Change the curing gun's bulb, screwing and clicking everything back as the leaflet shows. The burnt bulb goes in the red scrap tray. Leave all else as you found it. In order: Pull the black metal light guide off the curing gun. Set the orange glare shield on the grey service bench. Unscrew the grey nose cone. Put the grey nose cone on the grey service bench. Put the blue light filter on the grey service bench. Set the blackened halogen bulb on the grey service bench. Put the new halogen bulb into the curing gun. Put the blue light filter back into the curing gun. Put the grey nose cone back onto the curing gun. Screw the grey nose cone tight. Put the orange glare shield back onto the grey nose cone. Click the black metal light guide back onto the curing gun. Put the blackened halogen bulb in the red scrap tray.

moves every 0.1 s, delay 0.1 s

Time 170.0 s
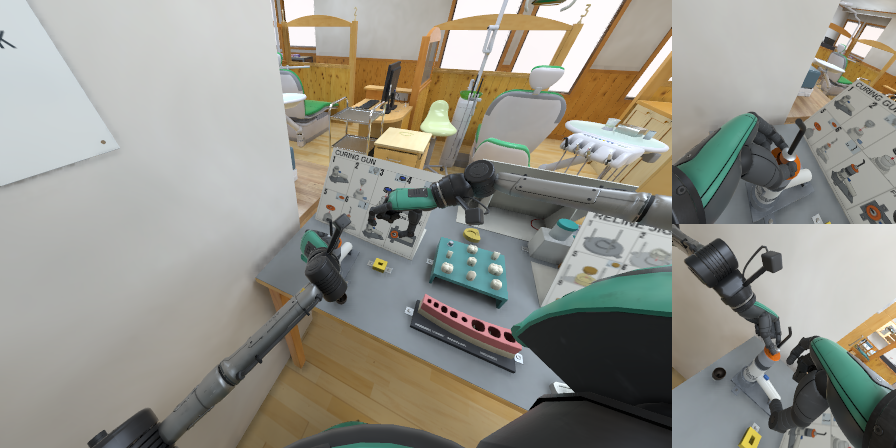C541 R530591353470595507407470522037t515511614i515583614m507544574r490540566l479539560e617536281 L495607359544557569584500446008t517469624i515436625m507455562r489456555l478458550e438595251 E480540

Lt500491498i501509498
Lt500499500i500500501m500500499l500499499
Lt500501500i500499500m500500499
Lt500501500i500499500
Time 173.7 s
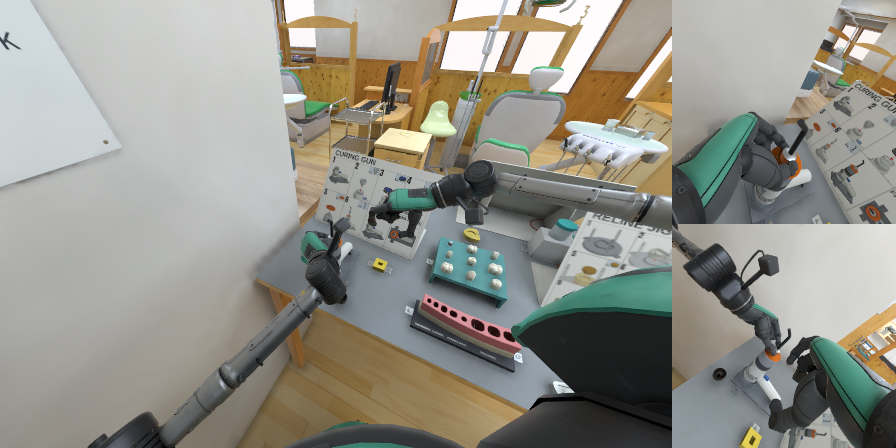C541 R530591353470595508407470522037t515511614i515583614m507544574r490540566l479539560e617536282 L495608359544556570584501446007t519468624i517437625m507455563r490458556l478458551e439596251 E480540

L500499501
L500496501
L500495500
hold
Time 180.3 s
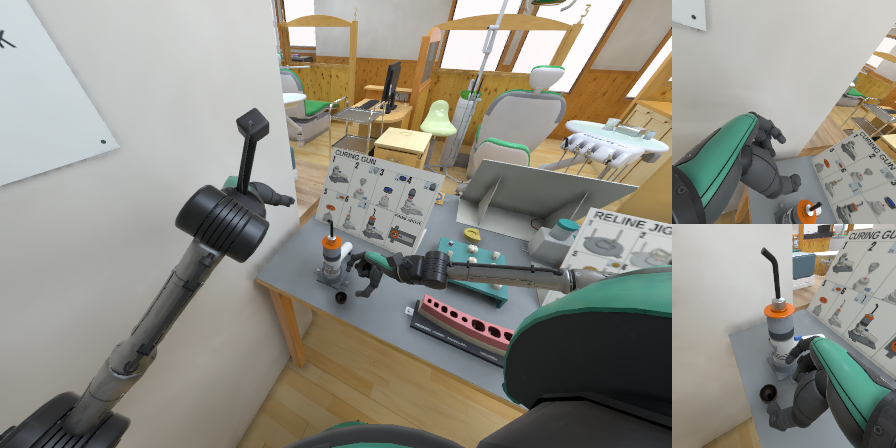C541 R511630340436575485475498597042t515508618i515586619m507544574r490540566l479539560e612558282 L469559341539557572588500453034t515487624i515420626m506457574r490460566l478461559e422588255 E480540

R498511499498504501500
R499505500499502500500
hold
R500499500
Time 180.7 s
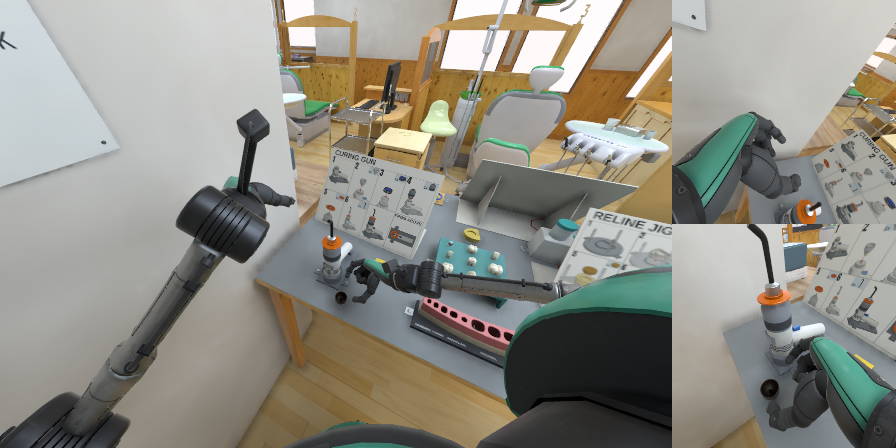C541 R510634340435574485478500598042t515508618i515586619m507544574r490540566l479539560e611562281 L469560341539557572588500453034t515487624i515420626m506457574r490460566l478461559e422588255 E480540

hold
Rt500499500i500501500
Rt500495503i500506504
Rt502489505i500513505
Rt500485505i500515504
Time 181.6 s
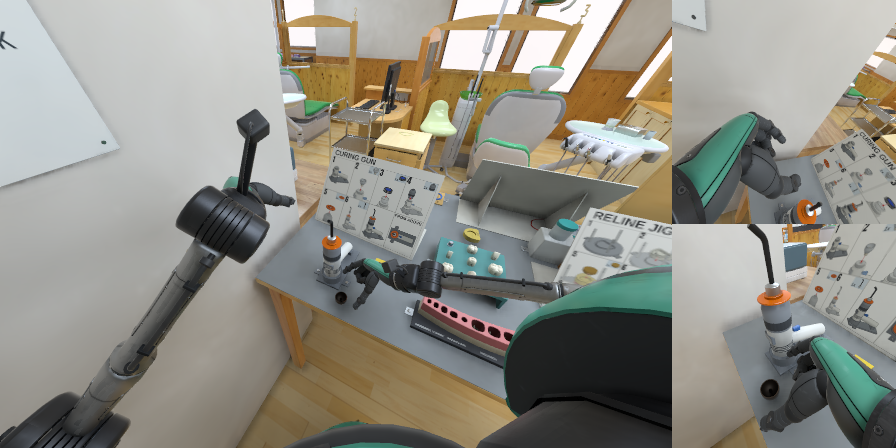C541 R510633340435574485478500598070t516489623i515605624m507544574r490540566l479539560e611561281 L469560341539557572588500453034t515487624i515420626m506457574r490460566l478461559e422588255 E480540

hold
R499501499t499511501i499495501
R498503499i500489501
R498504499t500511501i500489501
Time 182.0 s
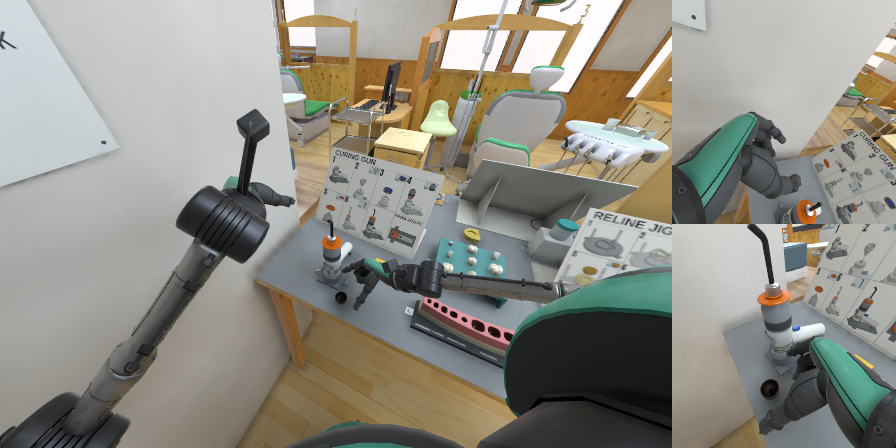C541 R510634340435574485478500598065t515493624i515602625m507544574r490540566l479539560e611562281 L469560341539557572588500453034t515487624i515420626m506457574r490460566l478461559e422588255 E480540

R498505499t500510500i500488500
R497505499t500512500i500487500
R497505499t500502500i500497500
R498504499t500507500i500493500m500500499r500500499l500500499
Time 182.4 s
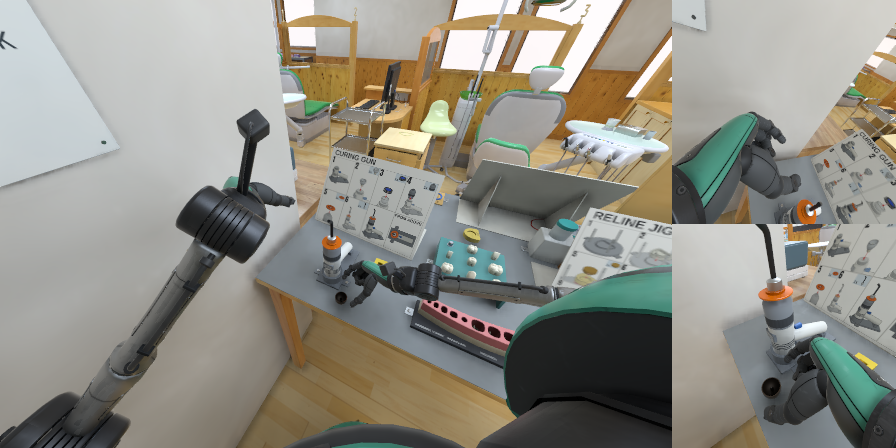C541 R509636340435574485478500598043t515507624i515586625m507544574r490540566l479539560e610564281 L469560341539557572588500453034t515487624i515420626m506457574r490460566l478461559e422588255 E480540

R498504499t500502500i500497500m500500501r500499500l500501500
R497504500t500504500i500494500r499500500l500500501
R496505499t500503500i500498500r500500501l500500501
R496506499t500503500i500495500m500500499r500501500l500500499
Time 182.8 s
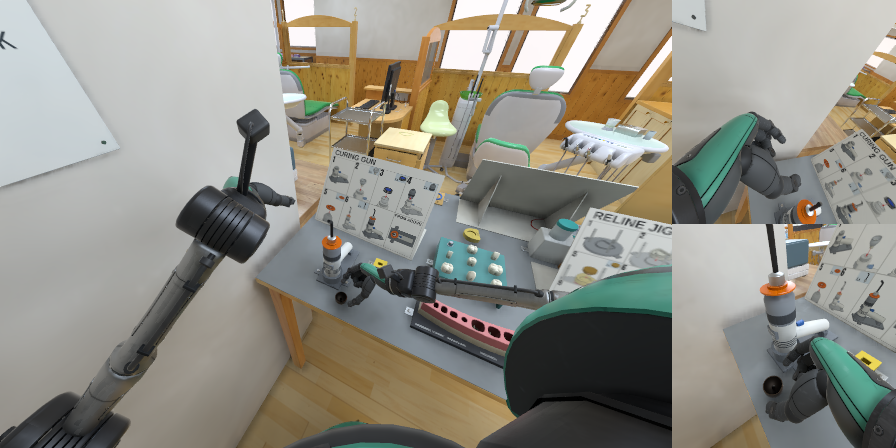C541 R508638340435574485478500598038t515509624i515582625m507544574r490540566l479539560e609566281 L469560341539557572588500453034t515487624i515420626m506457574r490460566l478461559e422588255 E480540

R496507499t500501500i500499500m499500500l500500499
R496507499t500501500i500498500
R496506499i500502500
R496506499
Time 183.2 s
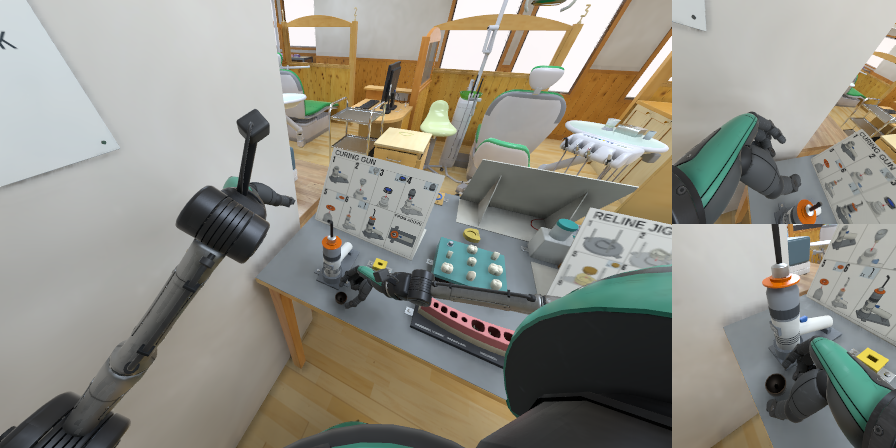C541 R506640339435574485478500598035t515512624i515580625m506544574r490541566l478539559e607569280 L469560341539557572588500453034t515487624i515420626m506457574r490460566l478461559e422588255 E480540

R496505499
R497504500
R498503500
R498502500
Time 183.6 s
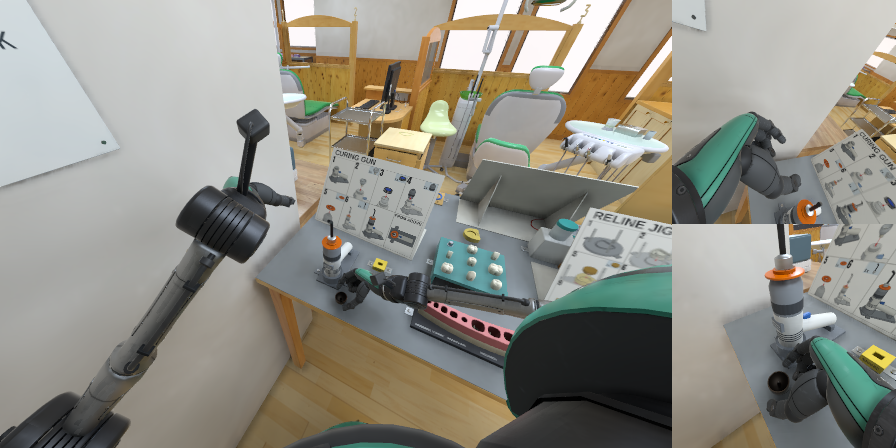C541 R505643339435574485478500598035t515512624i515581625m506544574r490541566l478539559e606572280 L469560341539557572588500453034t515487624i515420626m506457574r490460566l478461559e422588255 E480540

hold
hold
Rt500503500i500497500
Rt500505500i500495500
hold
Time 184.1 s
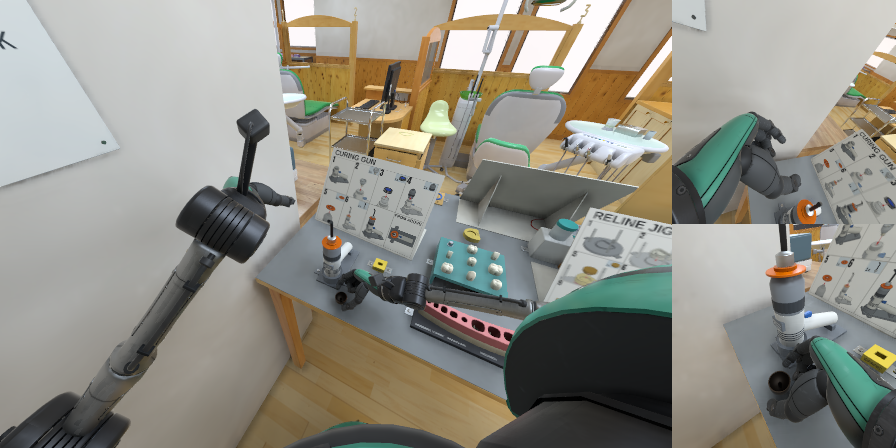C541 R504643339435574485478500598034t515513624i515580625m506544574r490541566l478539559e606572280 L469560341539557572588500453034t515487624i515420626m506457574r490460566l478461559e422588255 E480540

Rt500504500i500495500
Rt500504500i500496500
Rt500504500i500496500
Rt500504500i500496500
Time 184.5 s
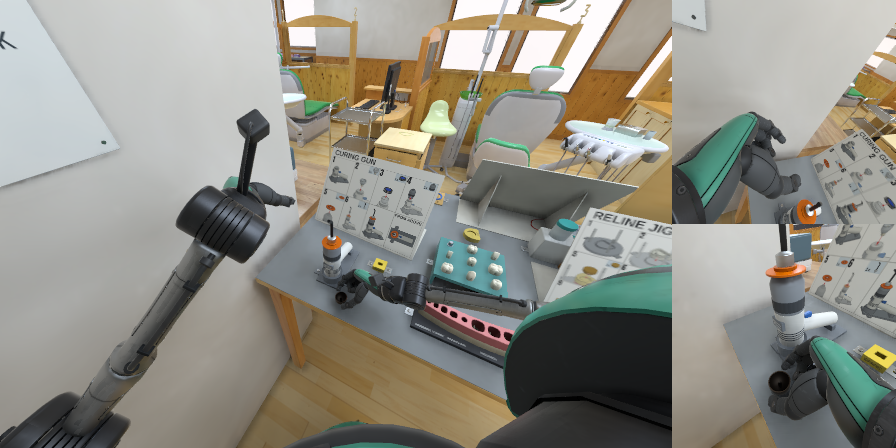C541 R504643339435574485478500598024t515520625i516574625m506544574r490541566l478539559e606572280 L469560341539557572588500453034t515487624i515420626m506457574r490460566l478461559e422588255 E480540

Rt500504500i500496500
Rt500505500i500496500
Rt500505500i499496500
Rt500505500i499496500
Rt500501500i500499500
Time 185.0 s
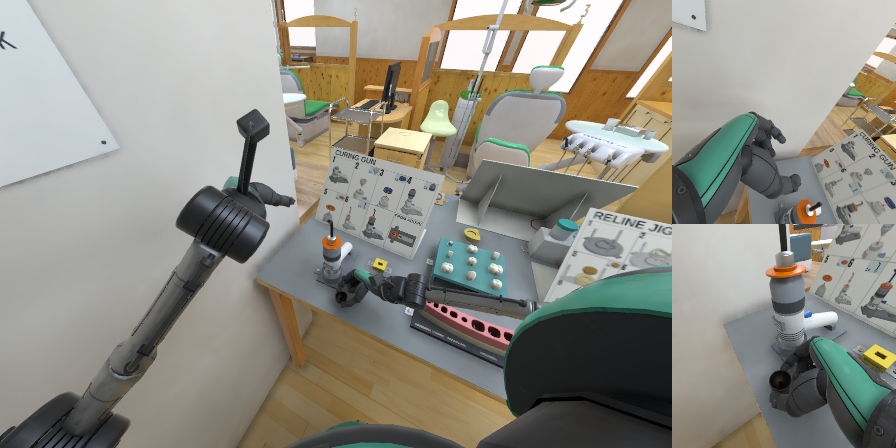C541 R504643339435574485478500598018t515524625i515571626m506543574r490541566l478539559e606572280 L469560341539557572588500453034t515487624i515420626m506457574r490460566l478461559e422588255 E480540

Rt500505499i501494499m501500499r500500499
Rt500509497i501490497m501500497r500500497l501500497
Rt500511497i501488497
Rt501512497i501488497m500500497r500500497
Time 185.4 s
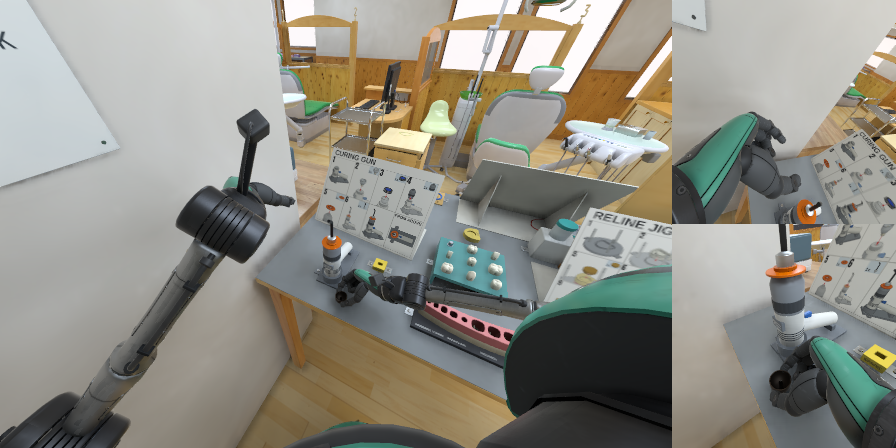C541 R504643339435575485478500598017t515525625i515570625m506543573r490541565l479539559e606572280 L469560341539557572588500453034t515487624i515420626m506457574r490460566l478461559e422588255 E480540

Rm500500497r500500497l501500498
Rm500500497l501501498
Rm500500497r500500497l500500498
Rm500500497r500500497l500500498
R500498500
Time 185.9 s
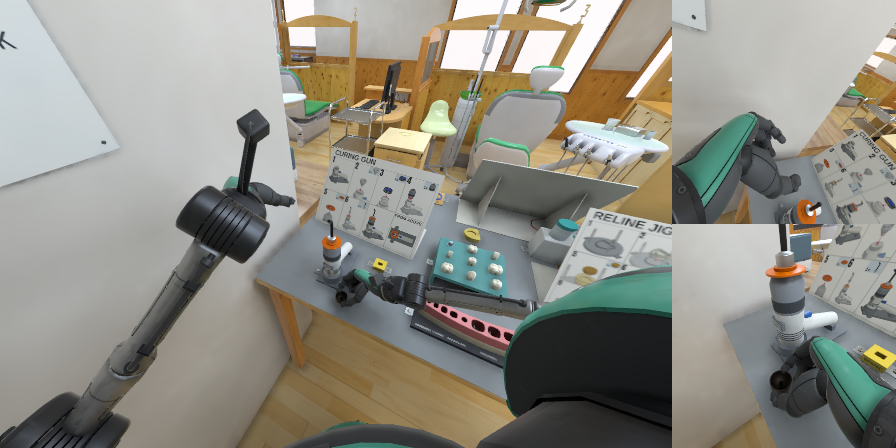C541 R504643339435574485478500598016t515525624i515569625m507544568r490540560l479540554e606572280 L469560341539557572588500453034t515487624i515420626m506457574r490460566l478461559e422588255 E480540

R500494500m500500497r500501497l500501498
R501487500
R501479500
R500469500m500501498r499501499l500501499
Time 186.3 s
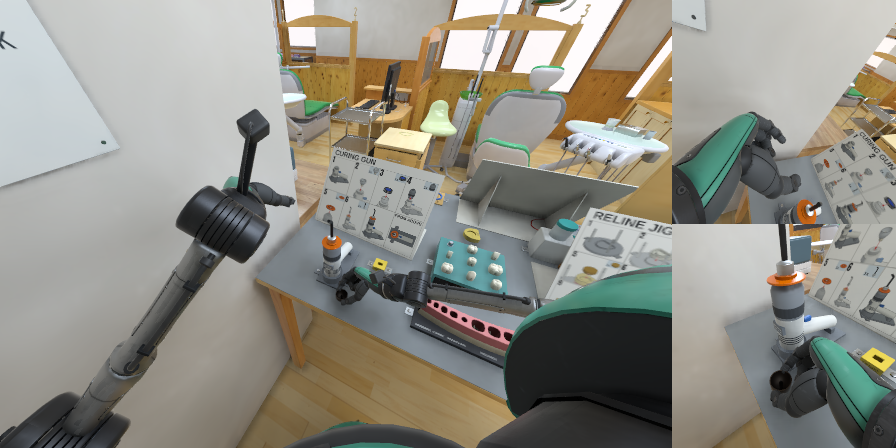C541 R504638339435575486478500598016t515525624i515569625m507544565r490541557l479541552e607569280 L469560341539557572588500453034t515487624i515420626m506457574r490460566l478461559e422588255 E480540

R500461501
R503456504
R507454508r500501499
R511454515
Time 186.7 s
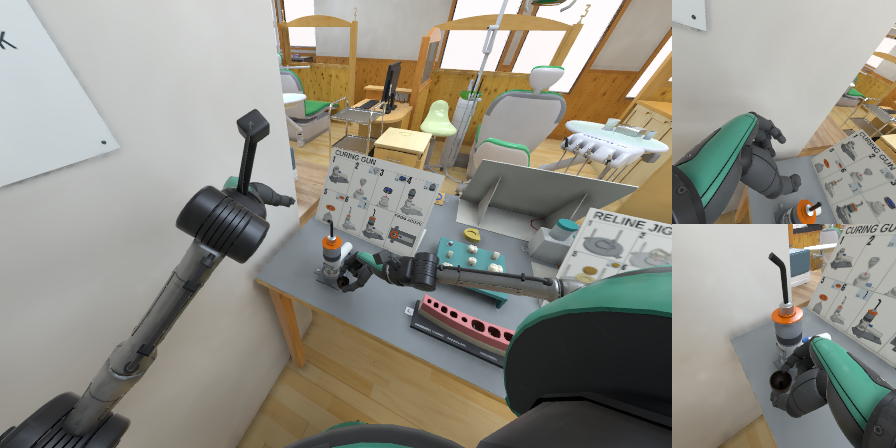C541 R506621341435575486478500598017t515525624i515569625m507545563r490542557l478541551e612558282 L469560341539557572588500453034t515487624i515420626m506457574r490460566l478461559e422588255 E480540

R514454521
R518454526
R520454528
R520455529
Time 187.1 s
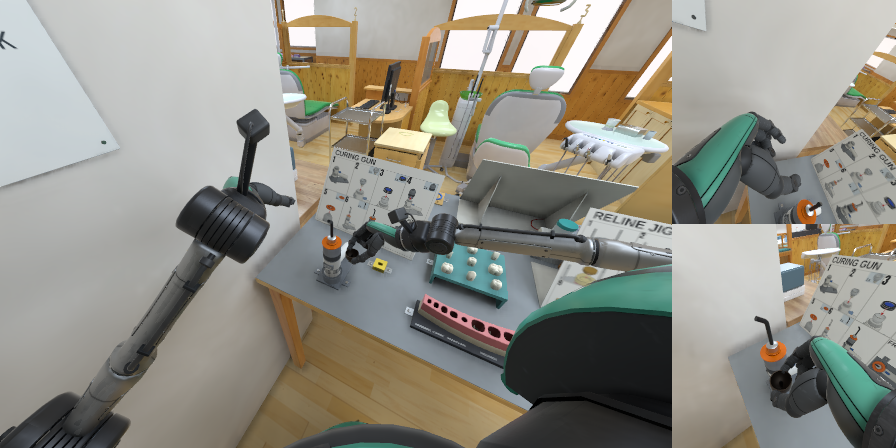C541 R513602351435575486478500598017t515525624i515569625m507545563r490542556l478541551e615544284 L469560341539557572588500453034t515487624i515420626m506457574r490460566l478461559e422588255 E480540

R520455529
R519455529
R519456528500501500500
R516461527500504500500
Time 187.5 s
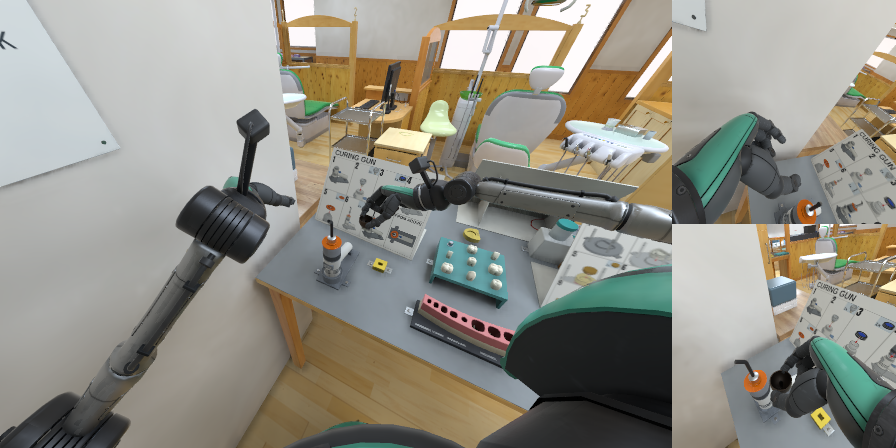C541 R521583363435574486479499598017t515525624i515569625m507545563r490542556l478541551e615539284 L469560341539557572588500453034t515487624i515420626m506457574r490460566l478461559e422588255 E480540

R514467526500508500500
R511475524500512500500
R509481522500516500500
R506484521500518500500
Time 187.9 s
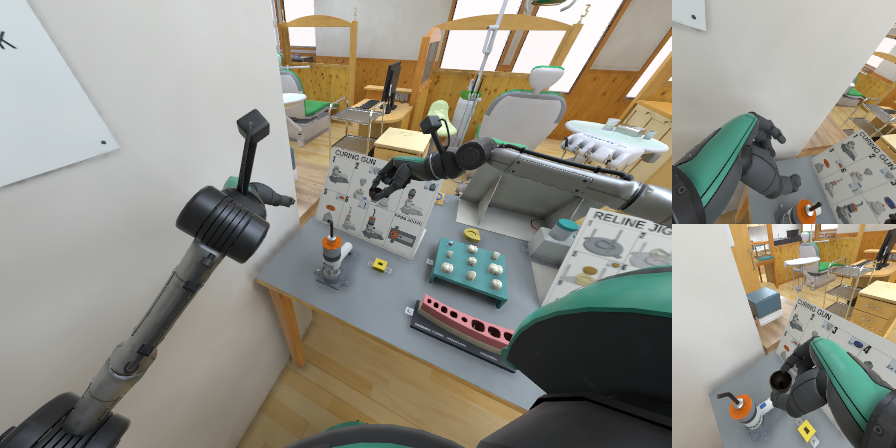C541 R526572373433574496494500600017t515525624i515569625m507545563r490542556l478541551e614539285 L469560341539557572588500453034t515487624i515420626m506457574r490460566l478461559e422588255 E480540

R505485521500519500500
R505486521501520500500
R505486521501520500500
R505486521501519499500
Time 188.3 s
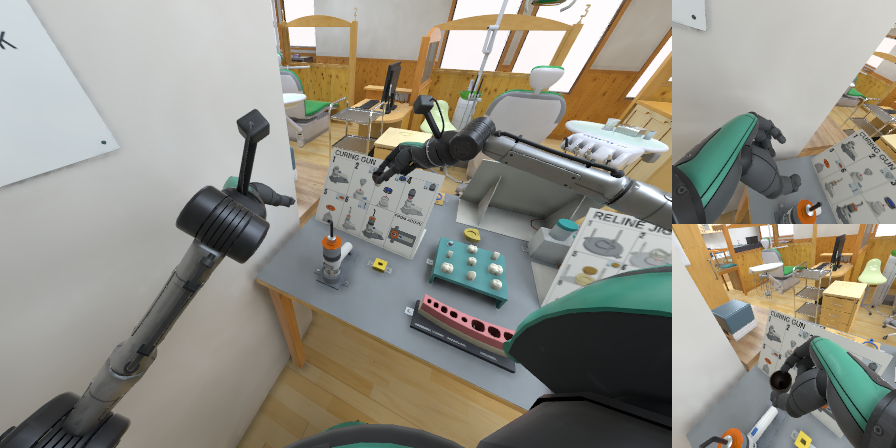C541 R528567383435574514521500598017t515525624i515569625m507545563r490542556l478541551e612543289 L469560341539557572588500453034t515487624i515420626m506457574r490460566l478461559e422588255 E480540

R505485521500519500500
R505486521500520500500e485510518
R505486521501520500500e482510520
R504485521501519499500
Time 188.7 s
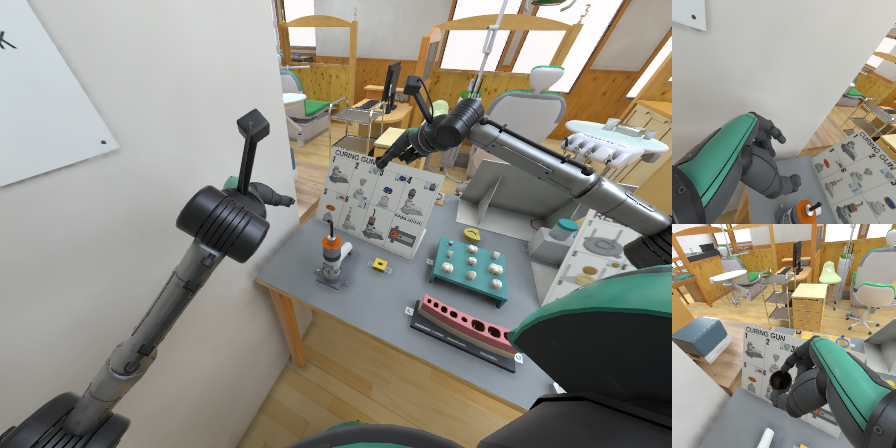C541 R531560392441574531547500588017t515525624i515569625m507545563r490542556l478541551e606548296 L469559341539557572588500453034t515487624i515420626m506457574r490460566l478461559e422588255 E480540

R504486521500519500500
R504486521500520500500
R504487521501520500500
R504486522501519500500
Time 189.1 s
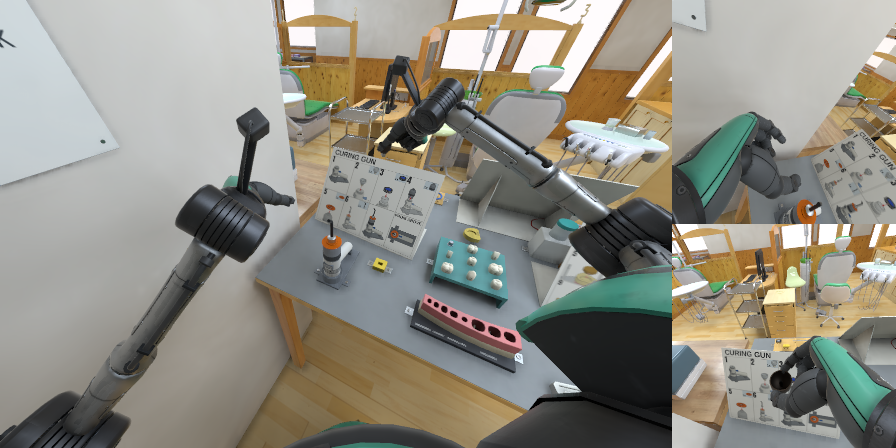C541 R533555401452574546569500572017t515525624i515569625m507545563r490542556l478541551e596552305 L469559341539557572588500453034t515487624i515420626m506457574r490460566l478461559e422588255 E480540

R504486522500519500500
R504486521500519499500
R503487521500519499500
R503488519501517500500
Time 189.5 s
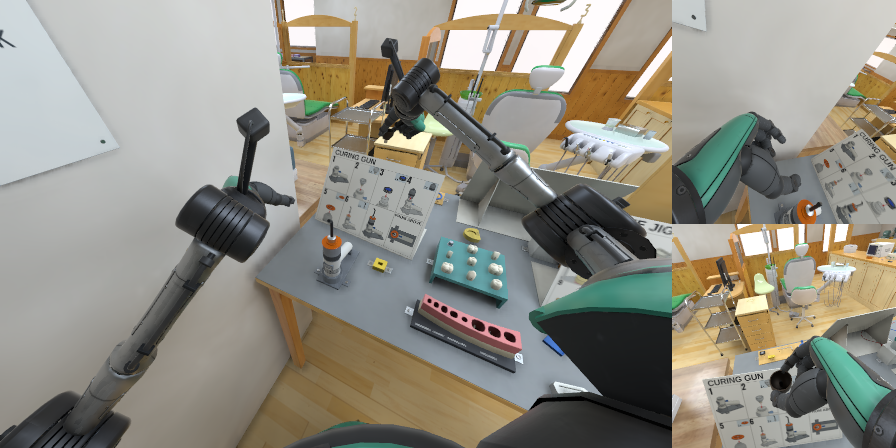C541 R535550409464574556584500554017t515525624i515569625m507545563r490542556l478541551e586552311 L469559341539557572588500453034t515487624i515420626m506457574r490460566l478461559e422588255 E480540

R503489516501515500500
R502492512500511500500
R501495507500507500500
R501498503
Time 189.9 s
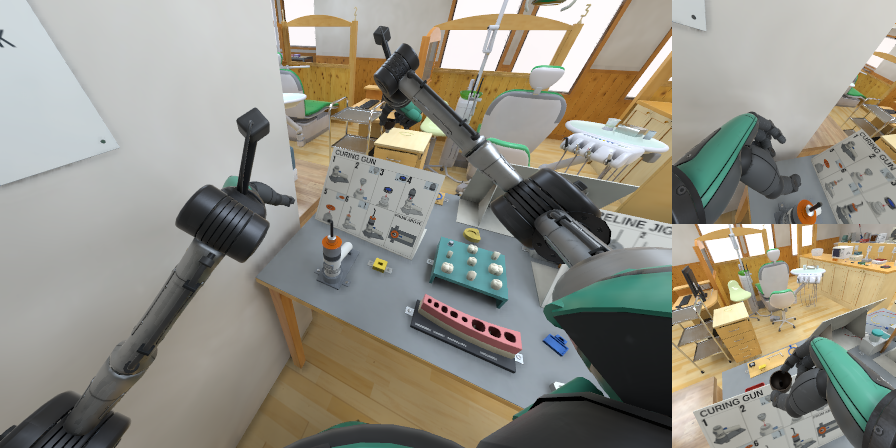C541 R536546416475574562593500537017t515525624i515569625m507545563r490542556l478541551e575549317 L469559341539557572588500453034t515487624i515420626m506457574r490460566l478461559e422588255 E480540

R501499501500502499500
hold
hold
hold
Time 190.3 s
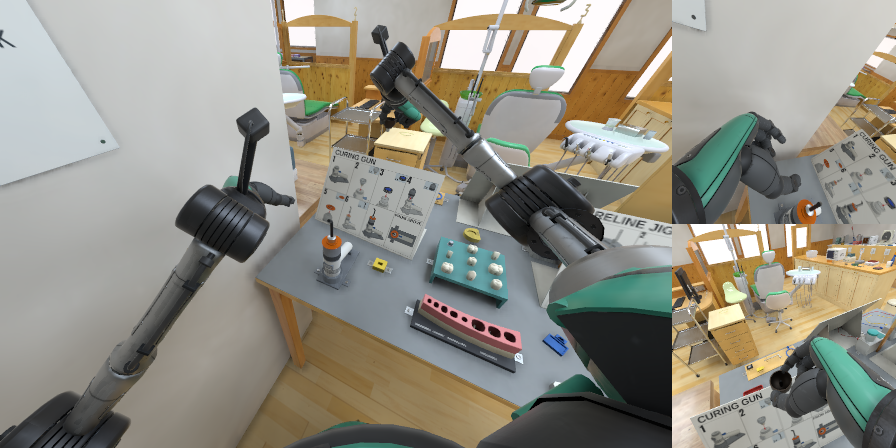C541 R537546417477575563594499535017t515525624i515569625m507545563r490542556l478541551e573548318 L469559341539557572588500453034t515487624i515420626m506457574r490460566l478461559e422588255 E480540

B497499499
B491497496
B483494493
Rt500512498 B476491490
B469488487
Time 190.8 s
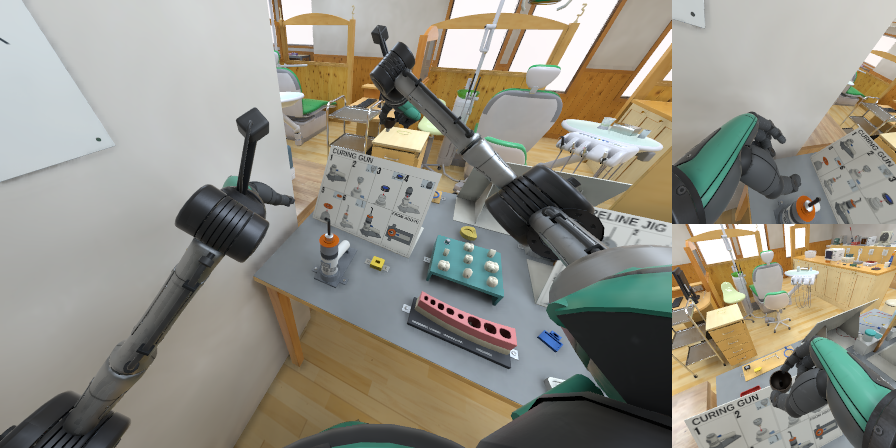C541 R537546416477575562594499535017t515525624i515569625m507545563r490542556l478541551e575548316 L469560340539557572588499453034t515487624i515420626m506457574r490460566l478461559e424588253 E480540

B463486485
B458485483
B453483480
B448482478
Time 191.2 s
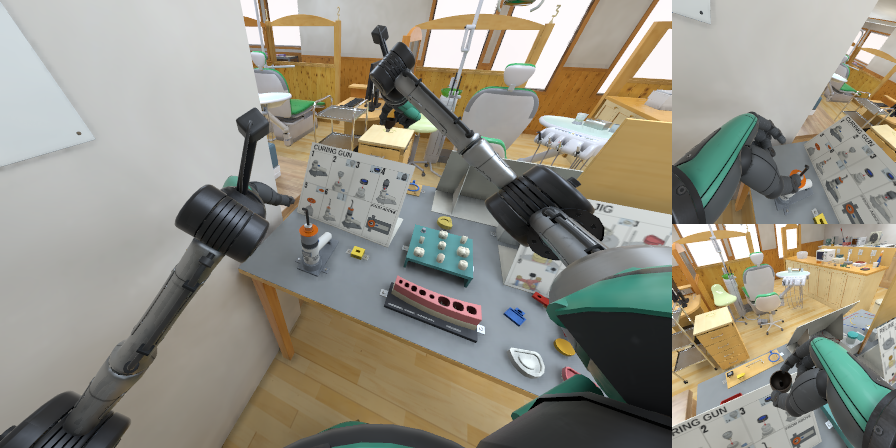C541 R537546416477575562594500535017t514525625i515569625m507545563r490542556l478541551e573548318 L469559340539557572588500453034t515487624i515420626m506457574r490460566l478461559e422588255 E480540

B444480477
B441479476
B438478474
B437478474
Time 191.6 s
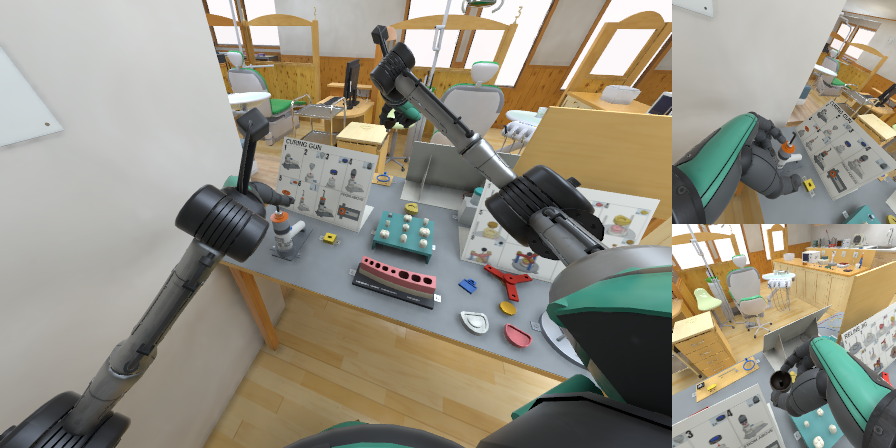C541 R537546416477575562594499535017t514525625i515569625m507545563r490542556l478541551e576548315 L469559341539557572588500453034t515487624i515420626m506457574r490460566l478461559e424588253 E480540

B437478474
B437478474
B438479474
B440479475
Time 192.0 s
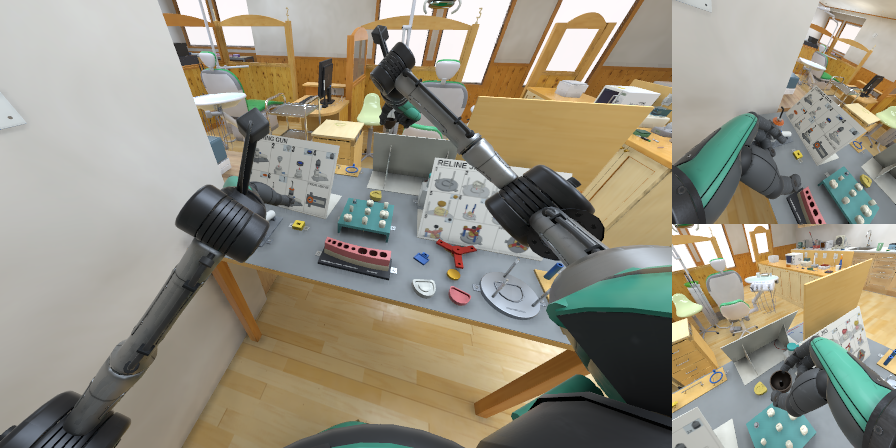C541 R537546416477575562594500535017t514525625i515569625m507545563r490542556l478541551e576548315 L469559341539557572588500453034t515487624i515420626m506457574r490460566l478461559e424588253 E480540

B443480476
B447481478
B451482480
B456484482
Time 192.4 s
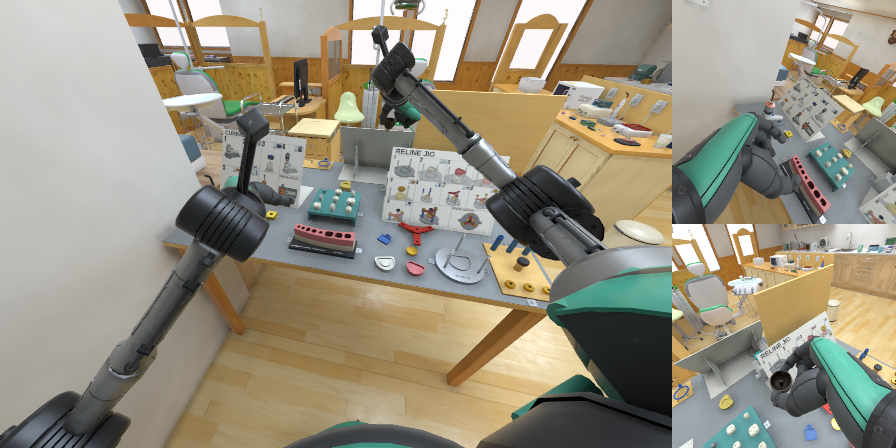C541 R536545417477574563594500535017t514525625i515569625m507545563r490542556l478541551e573548319 L469559341539557572588500453034t515487624i515420626m506457574r490460566l478461559e421588255 E480540

B461486484
L498500501 B468489486
Rt502512497 B474491489
B482493492
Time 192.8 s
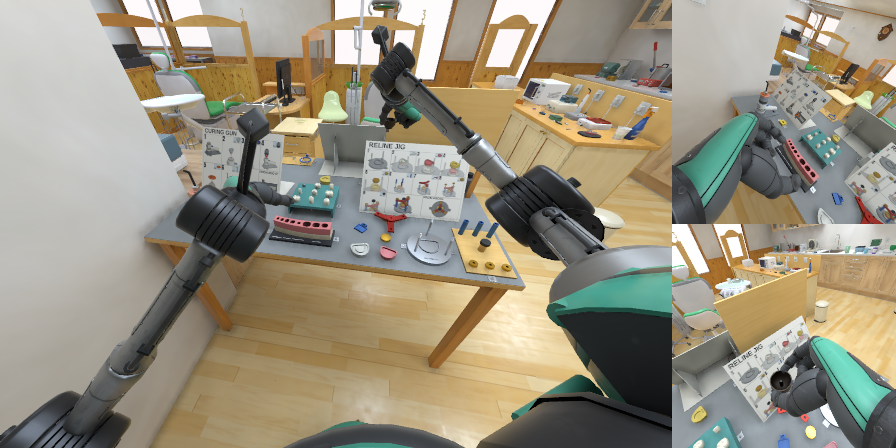C541 R536545417477574563594500535017t514525625i515569625m507545563r490542556l478541551e573548318 L469559341539557572588500453034t515487624i515420626m506457574r490460566l478461559e422588255 E480540

B489495495
R498501503500500500500
R498501503 B498498500
B497496501
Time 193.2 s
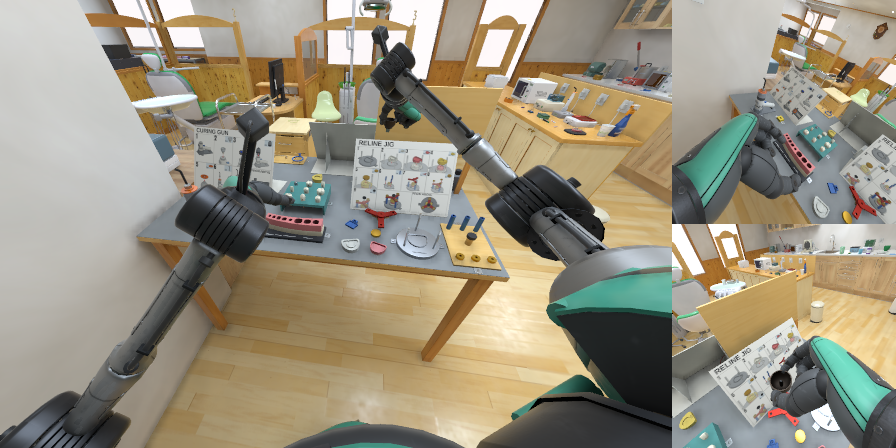C541 R536545417477574563594500535017t514525624i515569625m507545563r490542556l478541551e573548318 L469559341539557572588500453034t515487624i515420626m506457574r490460566l478461559e422588255 E480540

B495494502
B494491503
B493488504
B491485504
